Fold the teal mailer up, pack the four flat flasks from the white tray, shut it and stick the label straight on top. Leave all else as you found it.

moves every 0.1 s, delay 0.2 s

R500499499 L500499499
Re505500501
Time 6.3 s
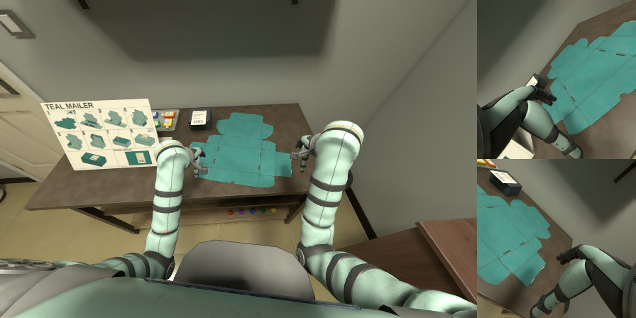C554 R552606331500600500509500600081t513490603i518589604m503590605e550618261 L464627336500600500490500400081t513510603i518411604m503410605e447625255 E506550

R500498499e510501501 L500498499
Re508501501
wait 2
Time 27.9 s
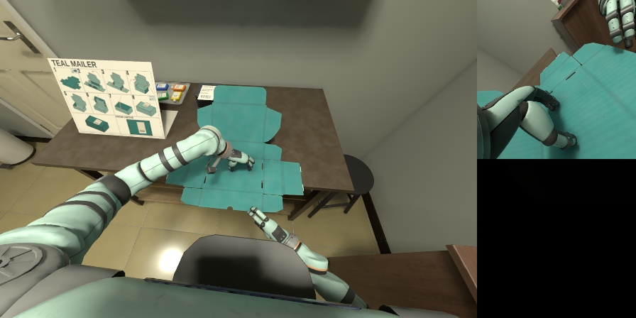C557 R513640282444560557458420543045t512511605i518567605m503568605e592612194 L502636327501600501401501489056t513495605i518427606m504427605e416599289 E506550

R491499513500501500500 Lt500499500i500500499m500500501
R488499517 Li500499500m500499500
R487499519500501500500
R487499519500502500500 Lt499499500
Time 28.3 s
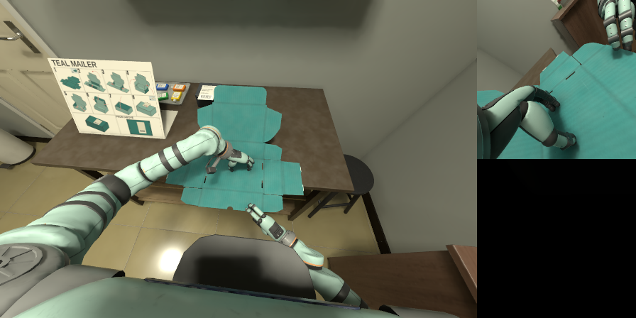C557 R510640287444560558458420543045t512511605i518567605m503568605e589615198 L502636327501600501401502489054t513495604i518428605m504428605e416599289 E506550

R486498519
R489493512499501499500
R494481501 Lt499498501
R498472499498500498500
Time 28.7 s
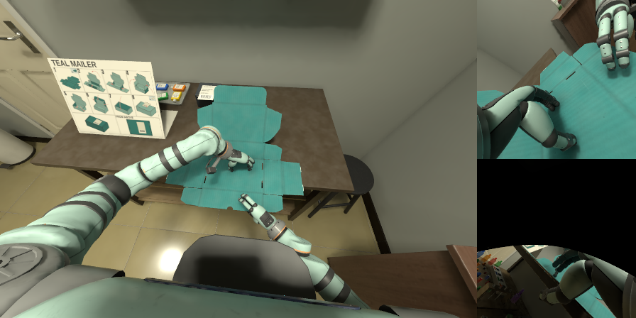C557 R504639294446560558459420544045t512511605i518567605m503568605e585619205 L502636327502600501401502489056t513495604i518427605m504427605e416599289 E506550

R499467504496500496500t500501500
R500467513495500496500e527496542
R501470522494500495500t499504500e526495555
R502477529495500495500t499506500 Lt500498501
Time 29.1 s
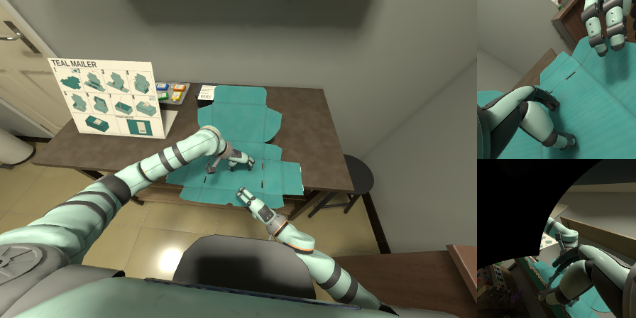C557 R504626296449566555456425548048t514507605i518567605m503568605e594617215 L502636327501600501401502489056t512495604i518427606m504427605e416599289 E506550

R502486533t498507499
R502494534t497509499
R502503531500500499500t496510499 Lt504497501
R502506523 Lt507496501
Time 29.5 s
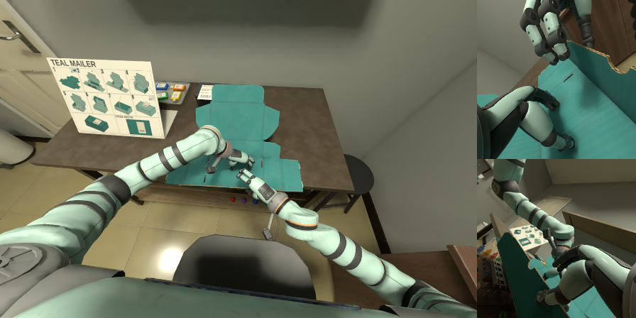C557 R505620309452570552453429552048t515507604i518567605m503568605e598615235 L502636327501600501401501489057t507496604i518427606m504427605e416599289 E506550

R501504512t496508499 Lt508495501
R502498498t495507500 Lt509495501
R505492484500499500500t495507500 Lt510495500
R509488477499496499500 Lt511494500
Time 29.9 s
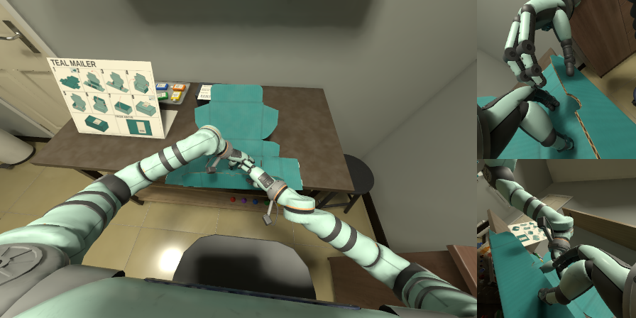C557 R505621314452571552452429552043t514512604i518567605m503568605e599614240 L502636327501600501401501489057t507496604i518427606m504427605e416599289 E506550

R515485477498493497500t496502500 Lt512494500
R519485480497491496500t498500500 Lt513494501
R521484482497489496500t499499500 Lt513494501
R516488486497491497500t502496500 Lt513494501
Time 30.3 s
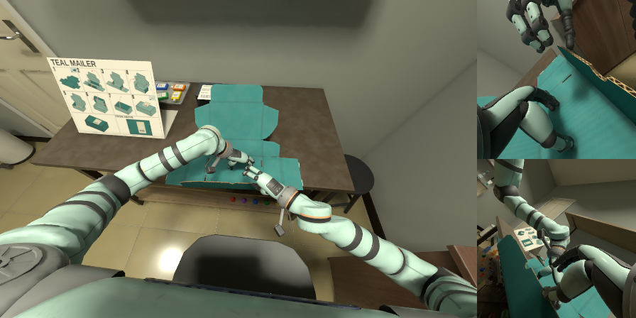C557 R511616305451574547446432550039t510516604i518567605m503568605e607609238 L502636327502600501401502489056t508495604i518427605m504427605e416599289 E506550

R507494493498495499500t503495500 Lt512493501
hold
hold
Lt512493500
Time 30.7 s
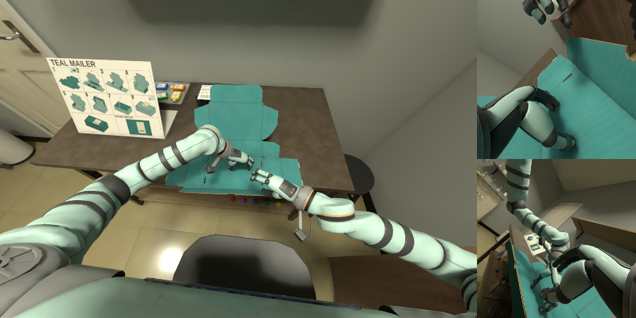C557 R516612300449577539439436547043t512512604i518567605m503568605e619595242 L502636327501600501401501489056t511496604i518427606m504427605e416599289 E506550

hold
Lt513493500
R500499499 L500508496499499497500
Lt513492500
R499499499
hold
R500499499 Lt514492500
R502500502
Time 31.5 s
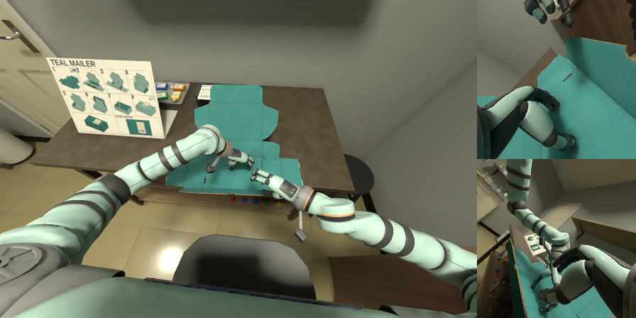C557 R516612299449577539439436547044t513511604i518567605m503568605e619595242 L502636327501600501401501490056t511495604i518427606m504427605e416599289 E506550

R513507516498499497500 L501507496
R526513531496498494500
R532515538496498494500 Lt513492500
R532516539496498494500
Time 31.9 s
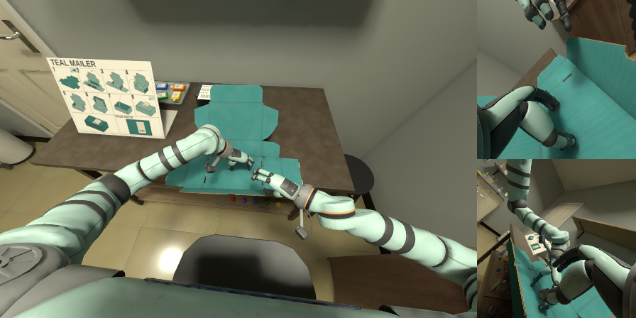C557 R518614302450578537438438547044t513511604i518567605m503568605e621592244 L502636327501600501401501490055t513494604i518427606m504427605e416599289 E506550

R531516539495498493500 Lt508494501
R532515539495498493500 Lt506495501
R532516539496498493500 Lt504496501
R531516539496499493500 Lt503497500
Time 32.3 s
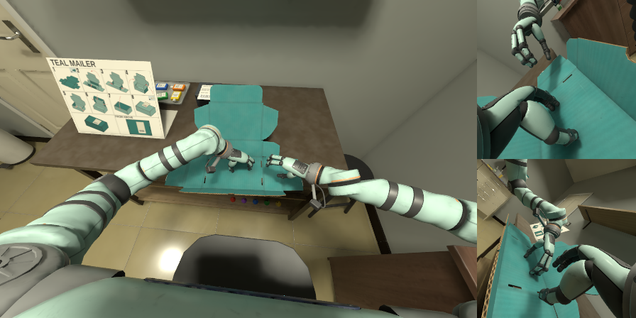C557 R534622322457586529430448549044t513511604i518567605m503568605e626569261 L502636327501600501401502489052t519492605i518427606m504427605e416599289 E506550

R531515539495499493500 Lt502498500
R529514539495498493500 Lt500498500
R518510542497498495500e474488533 Lt499498500
R503505542499500497500 Lt498499500
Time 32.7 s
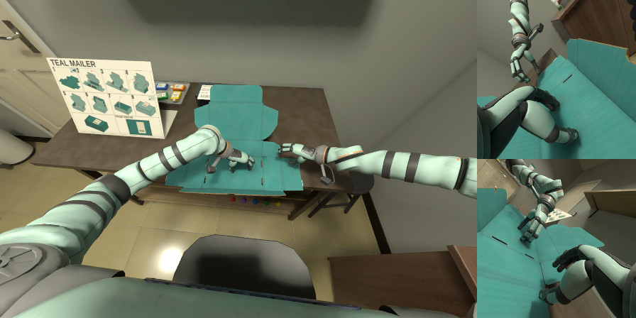C557 R547629337464590523425457550044t513511604i518567605m503568605e621558273 L502636327502600501401502489052t519492605i518427606m504427605e416599289 E506550

R483501526 Lt497499500
R469498505500500498500 Lt496499500
R478494481500500499500 Lt496500500
R491491465 Lt495500500
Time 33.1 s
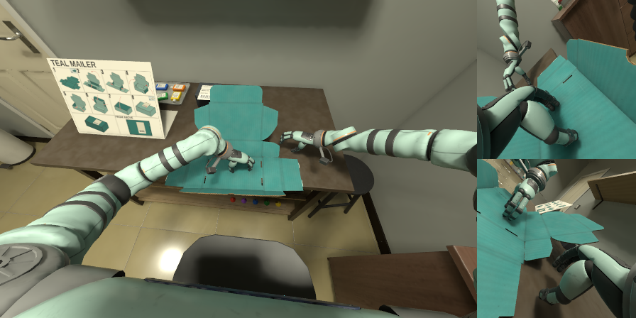C557 R549632353467592520422462550044t513511604i518567605m503568605e610555285 L502636326502600500401502489053t518492605i518427606m504427605e416599289 E506550

R488489462 Lt494501500
R476489467 Lt493501500
R465492479 Lt493501501
R460497490 Lt493500501
